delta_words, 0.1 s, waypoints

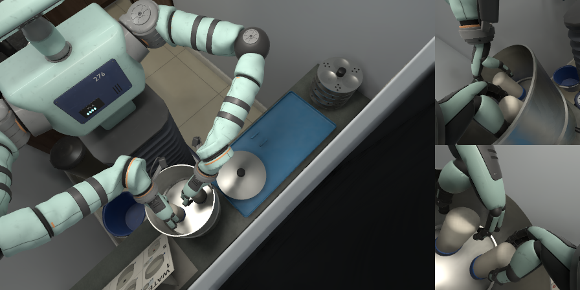R -193 733 76, 0 100 0, 54 0 -84, 52, tips 14 6 105, 18 71 106, 4 71 105. L -120 734 136, 1 100 1, 67 -1 74, 52, tips 11 -7 105, 19 -72 106, 4 -71 106. Base. Camera 989, -7 93 36, 100 7 0

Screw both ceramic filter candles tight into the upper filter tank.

R near 1 ccw 23 open 1t499500500i500501500m500501500 L left 2 ccw 32 open 2t501501500i499500500m500497500 B500500500
